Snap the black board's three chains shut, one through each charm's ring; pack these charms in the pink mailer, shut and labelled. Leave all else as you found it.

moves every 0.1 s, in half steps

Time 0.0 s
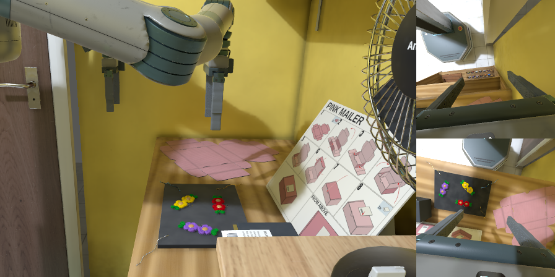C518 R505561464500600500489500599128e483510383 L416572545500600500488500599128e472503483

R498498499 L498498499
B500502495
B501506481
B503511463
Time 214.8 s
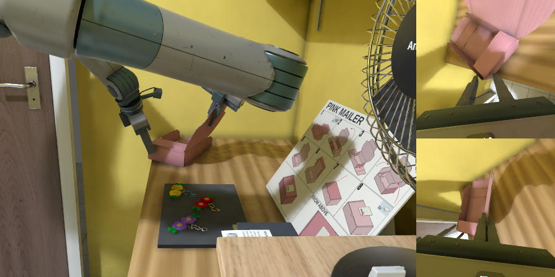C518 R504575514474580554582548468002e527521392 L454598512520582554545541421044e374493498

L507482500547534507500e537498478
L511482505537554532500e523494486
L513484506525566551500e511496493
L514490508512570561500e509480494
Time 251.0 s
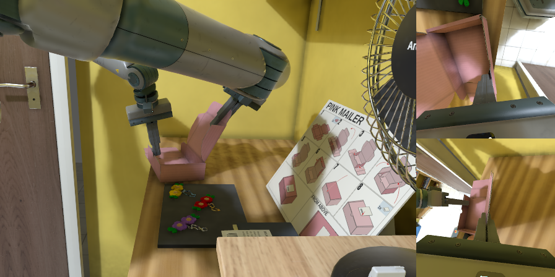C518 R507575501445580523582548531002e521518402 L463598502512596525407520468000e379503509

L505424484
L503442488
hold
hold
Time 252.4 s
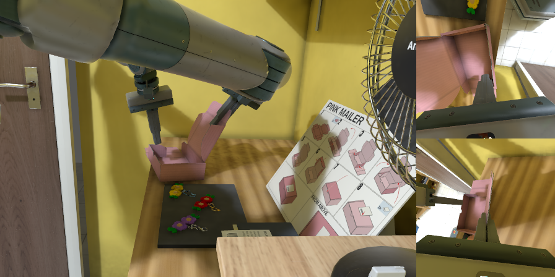C518 R506574501448582525584544531002e522519401 L463589500512596525407520468000e379497510

R464492485516502463500
R458492481518500459500
R458490481517500461500 L498500499
R471490487512498472500
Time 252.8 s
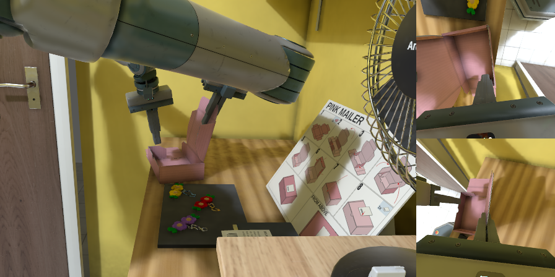C518 R500572498468589533592521533002e530518392 L463589500512596525407520468000e379497510

R487490494 L501498510496490495500
R510492506502494497500 L509494536486466484500
R524494515503490499500 L518492563477442472500
R525496520500488500500 L522492579471428466500
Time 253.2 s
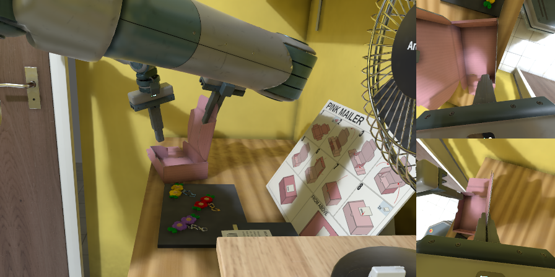C518 R501571500469589533591518537002e530517392 L465589507516597520418524447000e375499511

R523498521500488500500 L524492585467422466500
R519498519501486498500 L525494586464420467500
R518496516501486498500 L529496583460420469500
R521496515501486498500 L532500582459420471500
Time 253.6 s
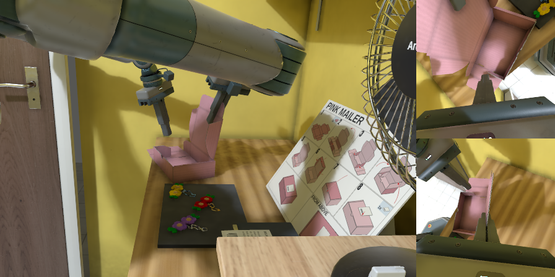C518 R505571503467589530588517544002e527515396 L470588521527596508456520412000e368505511

R518496516501488498500 L535500577456420473500
R517498515501488498500 L538504577455420475500
R513498513502490501500 L541508572452422478500
R509498508502492501500 L544510566453426481500
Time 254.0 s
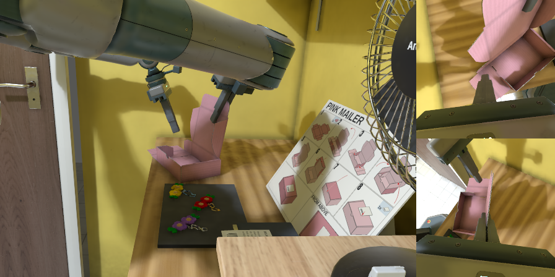C518 R508571506465589528585517550002e523514401 L476590534538592497502496400000e369511510

R507498504500494500500 L550512561453428485500
R504498500 L557514553451426489500
L557514541454434491500
R500504496 L539510524469456493500
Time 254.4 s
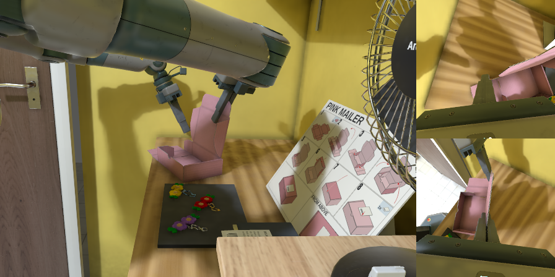C518 R508571507464589527584517552002e522513403 L485592544547588489540468414000e380517507

R495506492
R490506489
R487506490
hold
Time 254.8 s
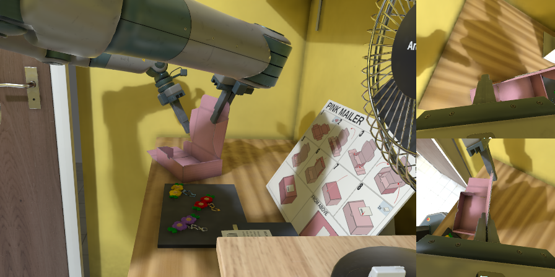C518 R507572506465590527584516552002e522513403 L486592545549587488544464418000e383519506

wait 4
L500496496
hold
hold
hold
R498506496 L502530497
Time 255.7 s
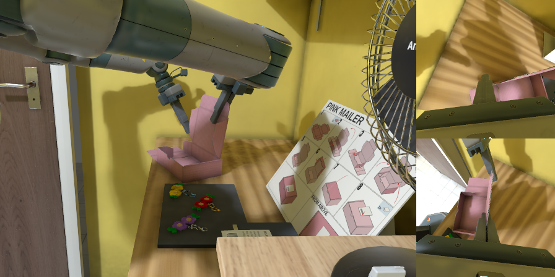C518 R507572506465590527584517552002e522513403 L487593544549587489544465417000e383519506

R499506497 L507562497
L515576495
L516562493
L493536481499502502500
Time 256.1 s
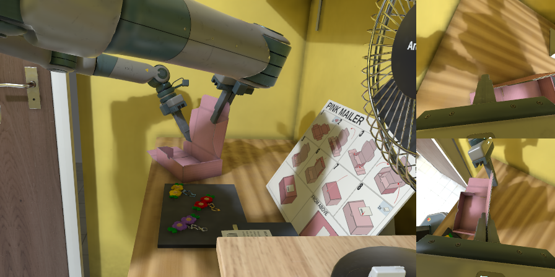C518 R508572506465590527584517552002e522513403 L488602544549587488543464417000e389524502

L463514468495502504500
R498504496 L445502455490502508500
L446496442487504511500e458492515
L461494429482506515500
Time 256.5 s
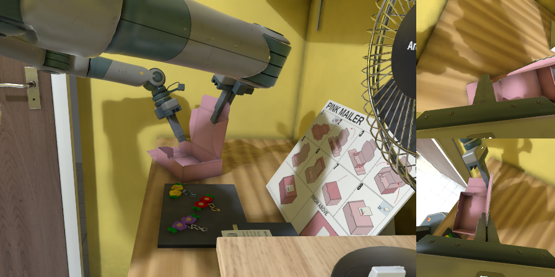C518 R507572506465590527584517552002e522513403 L482605538545588484544462418000e381525504

L477494423479508515500
L496494418475508518500
L512494418472508518500
L530492427471508520500
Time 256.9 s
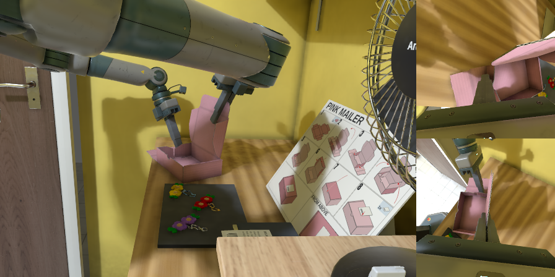C518 R507572506465590527584517552002e522513403 L480605527537589473544457421000e383524504

L545488438474508519500
L553488455480506514500
L554488472
L550490483495502504500
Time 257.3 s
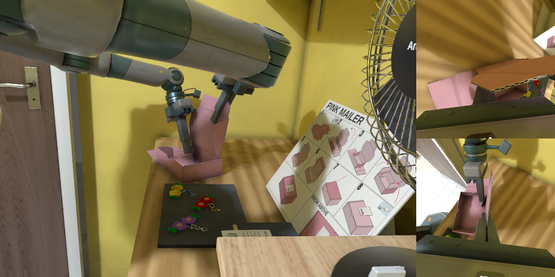C518 R508572506465590527584517552002e522513403 L488603518527587458546450426000e403523496

L534492490
L516490493
L497474498
L480452506
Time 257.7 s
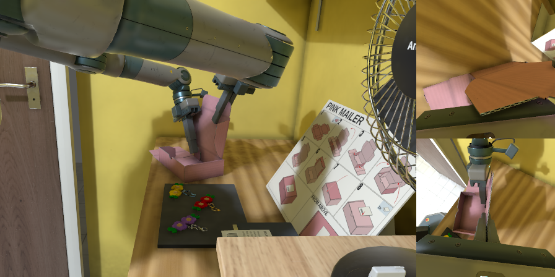C518 R509572506466590528584516551002e522513402 L492603517525587457546450427000e413522490

L465432519
L460426523
L469446516
hold
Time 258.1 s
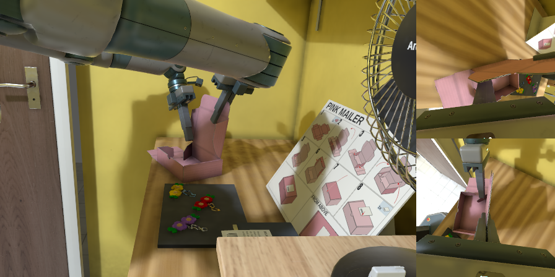C518 R508572506465590527584517552002e522513403 L487592521526587458546450426000e402517499

L494490499
hold
hold
hold
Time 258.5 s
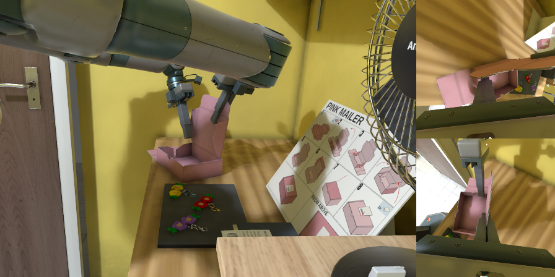C518 R508572506465590527584517552002e522513403 L487591521526587457546450426000e402516499

hold
hold
L496498495
hold
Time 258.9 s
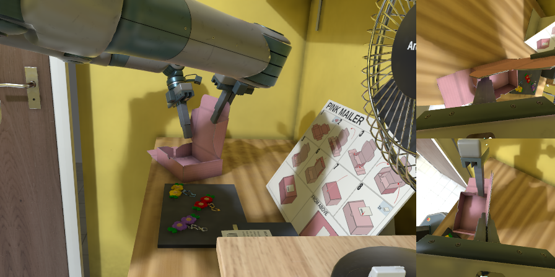C518 R508572506465590527584517552002e522513403 L487591521526587457546450426000e401516499

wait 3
R498500496
R500494496 L494498499
R516494500 L481498516510498499500
R535494505 L463498541520496498500
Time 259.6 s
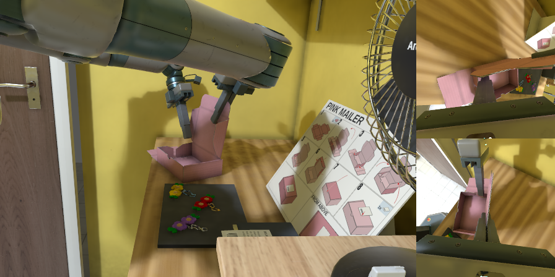C518 R508572506465589527584517552002e522513403 L486591522526587459546451426000e400516500

R549494504 L452498576530492497500
R552496503 L449502607537490497500
R545496499 L453504628540490496500
R534498497 L458506631537490497500
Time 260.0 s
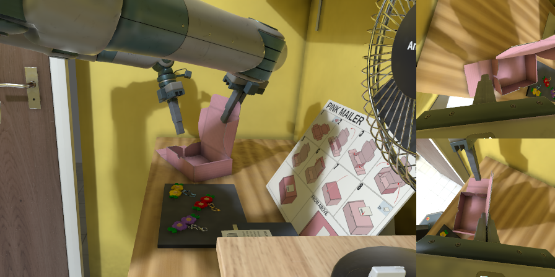C518 R516571508464589527583518552002e519510406 L478592538529593477549465420000e389514505

R519502495 L468504595527494498500
R506508494 L482502550
R494506491 L493498515
R490506489
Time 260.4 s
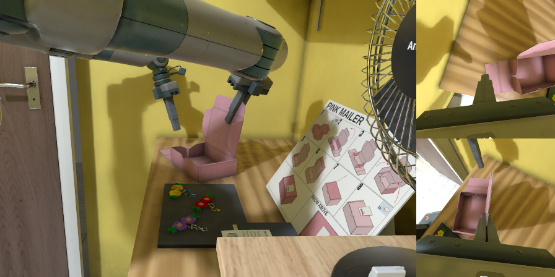C518 R519572508465590527584517552002e519510406 L474593551531594489551474418000e387513506

R490506489
hold
hold
hold
hold
